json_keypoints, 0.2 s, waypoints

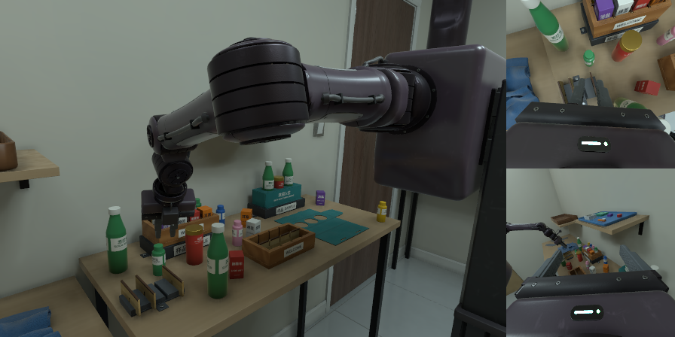R 415 -300 444, 48 87 -7, 87 -49 -9, 110. L 462 432 156, 47 -14 -87, -35 -94 -4, 22. Base. Camera -181 748 458, 72 -66 -20, -67 -74 3
{"right": {"points": [357.1, -405.1, 452.5, 358.3, -268.7, 450.0, 471.3, -331.8, 437.9]}, "left": {"points": [405.1, 448.6, 260.3, 454.6, 412.3, 155.1, 469.2, 451.3, 156.8]}, "base": [0.0, 0.0, 0.000]}

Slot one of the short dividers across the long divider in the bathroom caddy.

{"right": {"points": [357.2, -405.1, 452.3, 358.4, -268.6, 449.9, 471.4, -331.8, 437.7]}, "left": {"points": [405.8, 482.8, 243.5, 462.8, 452.7, 140.1, 471.1, 493.6, 141.2]}, "base": [0.1, 0.1, 0.000]}
